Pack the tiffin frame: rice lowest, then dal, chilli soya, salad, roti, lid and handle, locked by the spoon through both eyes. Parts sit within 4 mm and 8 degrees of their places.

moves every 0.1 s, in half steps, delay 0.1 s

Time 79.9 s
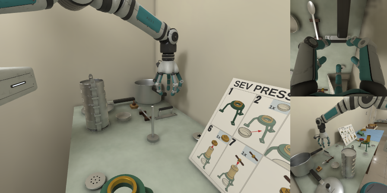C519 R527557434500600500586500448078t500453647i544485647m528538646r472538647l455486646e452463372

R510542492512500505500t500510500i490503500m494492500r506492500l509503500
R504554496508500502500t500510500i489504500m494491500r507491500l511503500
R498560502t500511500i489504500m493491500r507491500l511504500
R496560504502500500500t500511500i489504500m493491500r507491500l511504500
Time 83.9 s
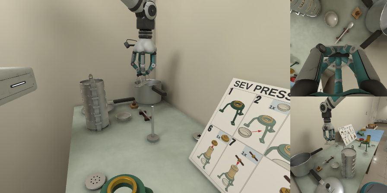C519 R495529427494600504598505520014t500480646i518493645m506514644r494507640l484498644e429423360

R432454495500464498500
R432458489500466500500
R431464487500466500500
R429470485500464500500
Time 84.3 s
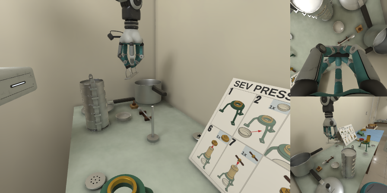C519 R481520426494600503589504545014t500480646i518493645m506514644r494507640l484498644e419415355

R425474484500464500500
R423480482500464502500t499510495i489511492m506489497r501499499l509490497
R419484482498464504500
R417490482498466504500
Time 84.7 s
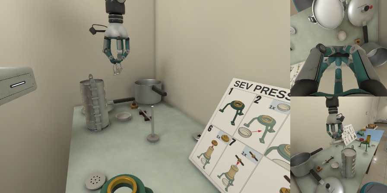C519 R464516423494600501573504568014t500480646i518493645m506514644r494507640l484498644e410409349

R415494480498468502500
R421496480498472502500
R431498485498478504500
R452508490498488502500
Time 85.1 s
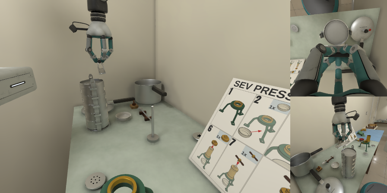C519 R447515419493600498556506582014t500480646i518493645m506514644r494507640l484498644e402405344

R472516493
R486514495500500502500
R496506498500500502500
hold
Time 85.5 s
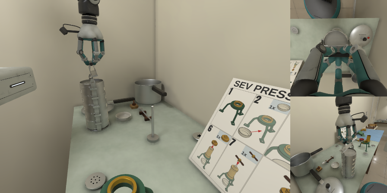C519 R441518419492600497553507584014t500480646i518493645m506514644r494507640l484498644e401405344

hold
hold
Rt499511494i488512492
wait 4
R500500496
hold
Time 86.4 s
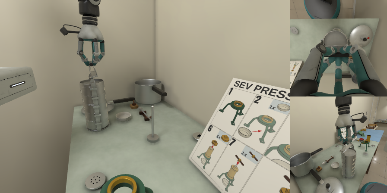C519 R442518419492600497553507584014t500480645i518493645m506514644r494507640l484498644e401405344

hold
hold
R498498498498498504500
R496500496498498508500
R496502494495498512500
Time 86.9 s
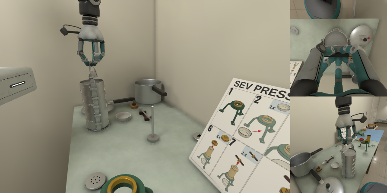C519 R441518418490599496552509585014t500480645i518493645m506514644r494507640l484498644e402405345

R496502494495498514500
R496502496495498512500
R498500496496498508500
hold
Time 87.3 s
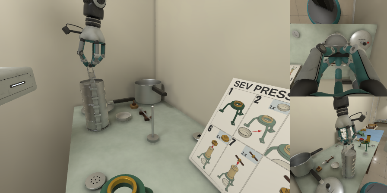C519 R441519418481598492550516585014t500480645i518493645m506514644r494507640l484498644e405407348

hold
hold
R498500498500500498500
R496504498500500496500
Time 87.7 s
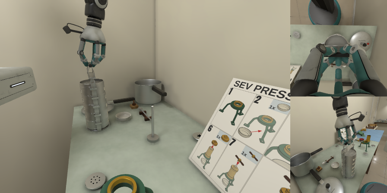C519 R441519418481598492550517585014t500480645i518493645m506514644r494507640l484498644e405407348

R496508496
R496510496500500498500
R498514498
R500518498
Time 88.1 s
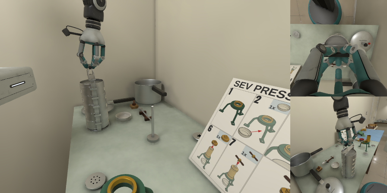C519 R440522417482598492550516585014t500480645i518493645m506514644r494507640l484498644e405407349

R500518498
R498514498
R498508498
R498504498
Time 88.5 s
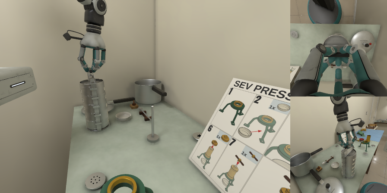C519 R440525418482598492550516585014t500480645i518493645m506514644r494507640l484498644e406408350

hold
Rt499511494i487512491r502498499
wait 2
Rt499506497i493506496m501496499r501499499l504497499
R498500496t500501500i499500500m499500500r500500499l501500500
Rt500499500i501500500m501500500r500501500l499500500
Rm502500500r499501500l499499500
R500500498t500499500i501500500m502500500l499498500
Rt500499500i501500500m502501500r499501500l499498500
R498498498t500495500i505499500m505504500r497505501l495496500
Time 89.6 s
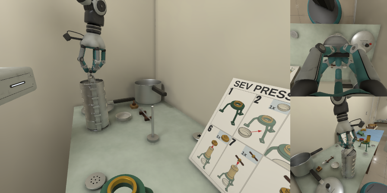C519 R440525418482598492550516585017t500478646i520492646m506516644r494508640l482499644e406408350

Rt500490500i511498500m511510502r491512504l488493501
Rt500486500i514497500m514513502r488517505l482490502
R498494498t500488501i513497501m512511502r488517505
R498488498t500489500i511497501m511512501r490515503l488495501
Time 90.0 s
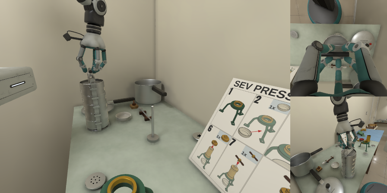C519 R440525418482598492550516585046t500465646i531489646m517526645r484521644l469490646e406408350

R500476496i508498501m507507501r493511502
R500452496m503504500
R500432498t500499500m501501500r497503500
R498430498
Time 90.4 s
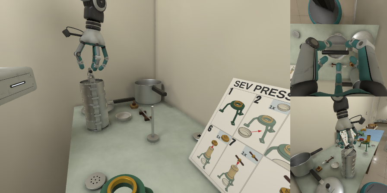C519 R440518417482598492550516585069t500457646i540487647m525535646r476534647l460487646e404406346

R498438498
R498456498
R500472498
hold
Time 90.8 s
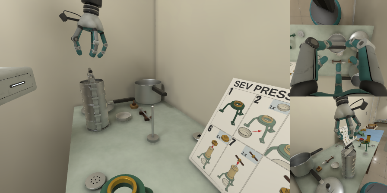C519 R440507417482598492550516585070t500457646i541487647m525535646r475534646l460487646e401405343

hold
R498498498
hold
Rr500501500l499500501
Rt500493502i511496502m504506502r496506502l488496503
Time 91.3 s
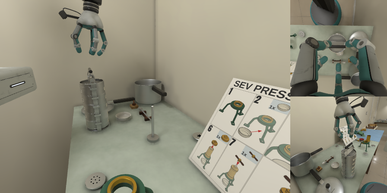C519 R440506417482598492550516585070t500457646i541487647m525535646r475534646l459487646e401404343

Rt500480504i531490503m513518504r488517504l466489502
Rt500466503i558481491m519526503r479530502l450483495
Rt500465499i552483486m522531498r478530498l445482482
Rt500475496i533489485m516522496l461487481
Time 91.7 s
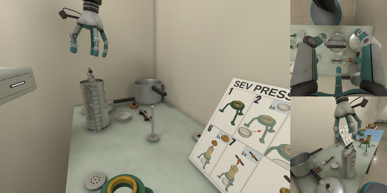C519 R440506417482598492550516585136t500423650i593470643m544561650r455562650l410471644e401404343

Rt500487497r492511497l481494488
Rt500494498i511496491l491497493
hold
R500500498t500505500i507498495m499499500r501499500l496499497
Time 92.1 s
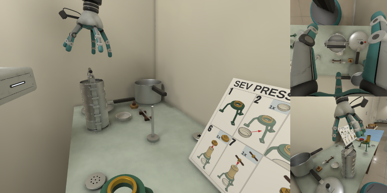C519 R440506417482598492550516585158t500410647i610464631m553573647r447573647l389464631e401404343

R512502501502502498500t500511500m497496500r503495500
R526508505504506496500t500512500m495493500r505493500
R550518508515512489500t500510499m495492499r506492499
R569526513525516479500t500507499m494492499r506492499
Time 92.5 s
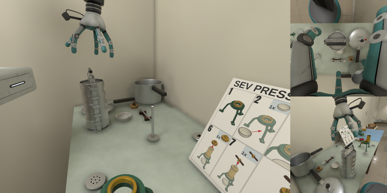C519 R446508419486599497555510583142t500423647i613463629m547565647r453565647l387463629e403405343

R573526514536516470500t500505500m494492500r506492500
R572526511540516464500t500504500m494492500r506492500
R570524511542516460500t500504500m494491500r506492500
R571528513542516460500t500505500m494491500r507491500
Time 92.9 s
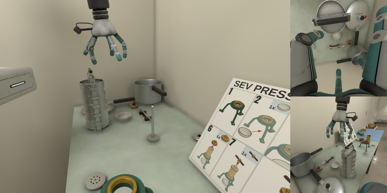C519 R463514423512596524562474574121t500430646i613463629m540555647r460555647l387463629e401403338

R579532518540514462500t500507500m493491500r507491500
R587540520534514466500t500508500m493491500r507491500
R589552520523514477500t500508500m493491500r507491500
R583566518513512489500t500508500m493491500r507491500
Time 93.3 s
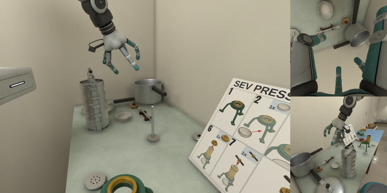C519 R482523428536583543560445558097t500439646i613463629m532544647r468544647l387463629e408406342

R571582515502510498500t500507500m493490498r507490498
R554594511494508506500t500508500m493490494r507490494
R536602508483506517500t500509500m494491491r506490491
R522606503473504527500t500510500m494492490r506491489
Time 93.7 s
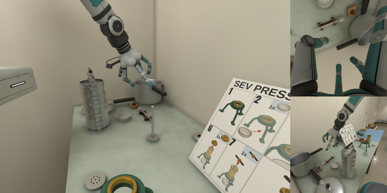C519 R495543431534587536566451557070t500449646i613463629m523532641r477531641l387463629e423417356

R516608503464502534500t500511496m494492492r506492492
R512608505462502536500t500511491m494492495r506492495
R512606505464502534500t500511488m494491498r506492498
R510600502469502529500t500510491m496495499r504495499
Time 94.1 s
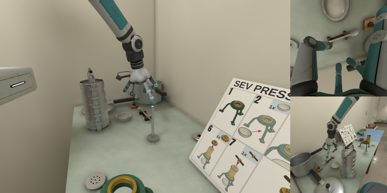C519 R498567432510599511575486564043t500464638i613463629m516522633r484521633l387463629e437438370

R506586500479502519500t500510495m497495500r503496500
R504568500490500510500t500508498
R502544500t500506499
R502526498500500500500t500505500
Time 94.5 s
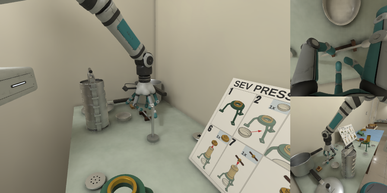C519 R499583432500600500576500565030t500475633i613463629m513517633r487518633l387463629e444454376

R500510498t500502499m499499499
Rt500503498i498501502m498498498r502498498l502500501
Rt500502500i499500500m499500500r500499500l501500500
Ri500500499m500501500
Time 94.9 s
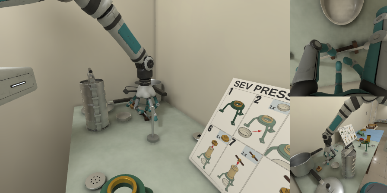C519 R499585432500600500576500564025t500479631i612464630m512516632r488517632l389464630e444455376

Ri501499499
Rl499500500
hold
hold
R498508500
